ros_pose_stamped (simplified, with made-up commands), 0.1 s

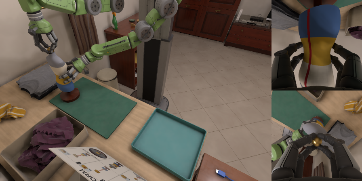R 564 -341 356, 0 0 -100, 48 -88 0, 2, tips 19 -8 146, 18 9 146, -18 6 146, -18 -6 146. L 562 -339 185, 76 -55 -35, 59 81 0, 75, tips 19 46 146, 18 -45 146, -18 -44 146, -18 37 147. Base. Camera 1015 364 739, -65 -31 -69, -43 90 -1
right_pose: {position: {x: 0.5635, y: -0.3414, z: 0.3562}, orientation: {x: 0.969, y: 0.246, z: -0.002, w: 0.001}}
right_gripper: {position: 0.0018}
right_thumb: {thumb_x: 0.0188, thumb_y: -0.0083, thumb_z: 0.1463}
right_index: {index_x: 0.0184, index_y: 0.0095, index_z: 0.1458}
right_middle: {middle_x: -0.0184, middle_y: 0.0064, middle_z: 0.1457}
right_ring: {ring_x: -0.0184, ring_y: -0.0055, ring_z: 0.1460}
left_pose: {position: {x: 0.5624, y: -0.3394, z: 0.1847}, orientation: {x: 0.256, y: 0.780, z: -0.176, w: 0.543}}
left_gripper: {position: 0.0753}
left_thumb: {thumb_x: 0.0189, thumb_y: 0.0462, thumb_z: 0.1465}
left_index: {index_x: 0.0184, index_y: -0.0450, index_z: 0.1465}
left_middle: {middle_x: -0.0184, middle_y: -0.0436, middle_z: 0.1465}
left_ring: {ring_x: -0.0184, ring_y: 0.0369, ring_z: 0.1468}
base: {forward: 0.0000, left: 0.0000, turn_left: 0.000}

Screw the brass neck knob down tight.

right_pose: {position: {x: 0.5645, y: -0.3412, z: 0.3580}, orientation: {x: 0.989, y: 0.148, z: -0.002, w: 0.001}}
right_gripper: {position: 0.0000}
right_thumb: {thumb_x: 0.0179, thumb_y: 0.0023, thumb_z: 0.1413}
right_index: {index_x: 0.0184, index_y: -0.0040, index_z: 0.1397}
right_middle: {middle_x: -0.0184, middle_y: -0.0096, middle_z: 0.1367}
right_ring: {ring_x: -0.0174, ring_y: 0.0074, ring_z: 0.1400}
left_pose: {position: {x: 0.5621, y: -0.3389, z: 0.1846}, orientation: {x: 0.255, y: 0.779, z: -0.178, w: 0.544}}
left_gripper: {position: 0.0604}
left_thumb: {thumb_x: 0.0184, thumb_y: 0.0334, thumb_z: 0.1457}
left_index: {index_x: 0.0174, index_y: -0.0262, index_z: 0.1445}
left_middle: {middle_x: -0.0194, middle_y: -0.0246, middle_z: 0.1444}
left_ring: {ring_x: -0.0194, ring_y: 0.0187, ring_z: 0.1435}
